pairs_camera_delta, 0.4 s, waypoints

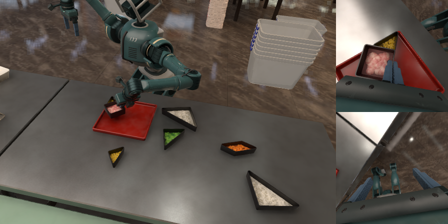R -548 -468 1378, -7 76 65, -66 -52 54, 110. L -229 -35 1206, -41 34 85, 82 -27 51, 2. Base. Camera 837, 7 -76 -65

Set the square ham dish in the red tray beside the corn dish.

R: position x=+1 y=+0 z=+0 rotation rx=+0.0 ry=-0.1 rz=+0.0 | L: position x=-2 y=+20 z=+17 rotation rx=+0.1 ry=+0.1 rz=+0.4 grip=-2 | base forward=+0 left=+0 turn_left=+0.0
